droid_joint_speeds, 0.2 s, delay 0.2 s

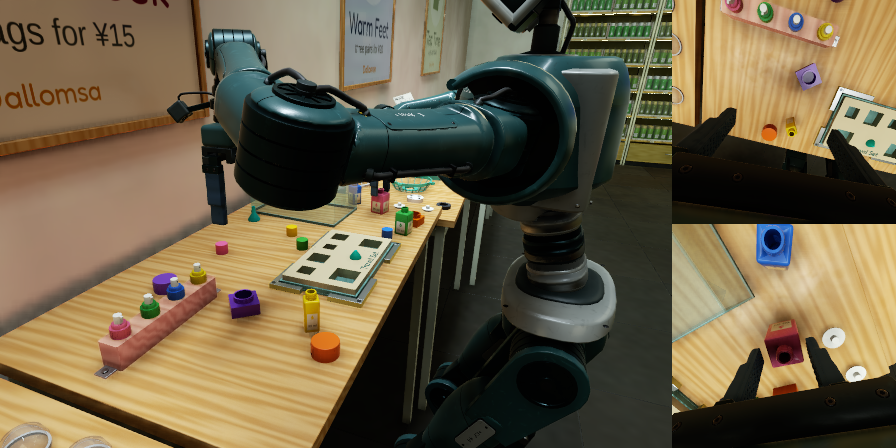R joints 87 66 -98 107 -94 80 -128, 428 -322 919, 0 1 -100, -18 -98 -1, 52. L joints 102 73 -86 116 -80 103 -127, 380 332 1074, 0 2 -100, 16 -99 -2, 110. Torso joints 414. Base. Camera -37 808 1283, 44 -82 -36, -88 -48 1

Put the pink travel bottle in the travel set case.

[-0.01, 0.00, -0.01, 0.00, -0.01, -0.02, 0.00, 0.53, 0.00, 0.00, 0.00, 0.00, 0.00, 0.00, 0.00, 0.00, 0.000, 0.000, 0.000, 0.00]
